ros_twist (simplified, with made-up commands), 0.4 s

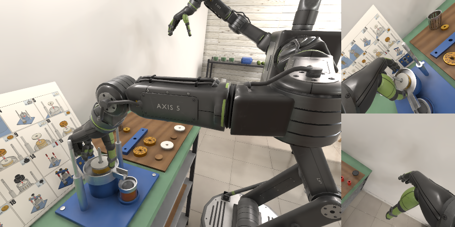R 547 -220 415, 0 0 -100, 100 0 0, 96, tips 15 -12 123, 21 106 124, 4 106 125, -13 107 122, -28 104 102. L 496 526 110, -1 -1 -100, -100 8 1, 69, tips 15 -6 124, 24 -89 125, 7 -90 125, -10 -41 66, -22 -40 59. Base. Camera 193 816 416, 32 -85 -41, -93 -37 4

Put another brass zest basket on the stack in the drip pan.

right_twist: {linear: {x: 0.000, y: 0.000, z: 0.000}, angular: {x: 0.00, y: 0.00, z: 0.00}}
right_gripper: {position: 0.096}
right_thumb: {thumb_x: 0.000, thumb_y: 0.000, thumb_z: 0.000}
right_index: {index_x: 0.000, index_y: 0.000, index_z: 0.000}
right_middle: {middle_x: 0.000, middle_y: 0.000, middle_z: 0.000}
right_ring: {ring_x: 0.000, ring_y: 0.000, ring_z: 0.000}
right_little: {little_x: 0.000, little_y: 0.000, little_z: 0.000}
left_twist: {linear: {x: -0.002, y: -0.084, z: 0.168}, angular: {x: -0.01, y: 0.00, z: -0.33}}
left_gripper: {position: 0.073}
left_thumb: {thumb_x: 0.000, thumb_y: 0.000, thumb_z: 0.000}
left_index: {index_x: 0.000, index_y: 0.004, index_z: 0.001}
left_middle: {middle_x: 0.000, middle_y: 0.010, middle_z: 0.000}
left_ring: {ring_x: 0.000, ring_y: 0.003, ring_z: -0.001}
left_little: {little_x: 0.000, little_y: 0.000, little_z: 0.000}
cmd_vel: {linear: {x: 0.000, y: 0.000}, angular: {z: 0.000}}
